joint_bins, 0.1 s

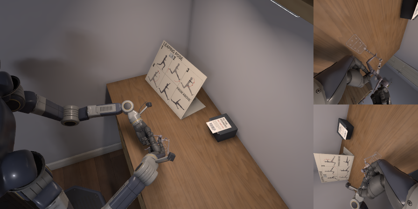R joints 65 47 -66 96 79 -64 107, 560 -177 204, 37 93 -1, 44 -19 -87, 36, tips 15 12 125, 15 82 126, 6 43 74, -10 40 66, -21 39 60. L joints -5 42 -24 51 79 -64 86, 571 -147 115, -7 -97 22, -24 23 94, 0, tips 17 -38 124, 17 -58 125, 6 -45 63, -10 -42 56, -22 -41 51. Torso joints 609. Base. Camera 262 -690 1093, 34 58 -74, 86 -52 -1

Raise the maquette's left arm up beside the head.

128 128 128 128 128 128 128 96 128 128 128 128 128 128 128 128 128 128 128 128 128 128 128 128 128 128 128 128 128 128 0 128 128 128 128 128 128 128 128 128 128 128 128 128 128 128 128 128 128 128
